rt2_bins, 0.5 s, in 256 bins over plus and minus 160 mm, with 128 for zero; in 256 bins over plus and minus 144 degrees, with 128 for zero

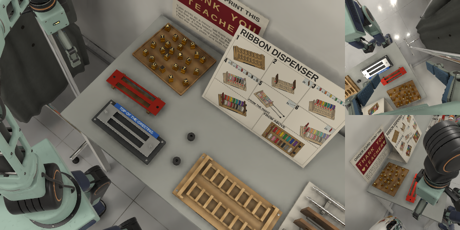R 277 327 285, 0 0 -100, 0 100 0, 138. Camera 171 -299 1129, 25 30 -92, 81 -59 3

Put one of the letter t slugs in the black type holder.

0 178 108 98 128 128 147 93
